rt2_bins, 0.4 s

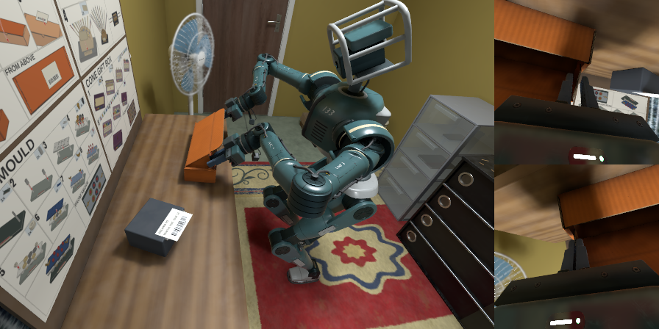R 505 -142 93, 80 0 -60, 1 100 3, 2. L 510 141 94, 81 0 -59, -1 100 -1, 16. Base. Camera 485 792 634, -12 -76 -64, -99 6 11

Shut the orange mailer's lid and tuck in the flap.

0 128 128 128 128 127 128 255 111 132 144 128 134 125 218 128 128 128
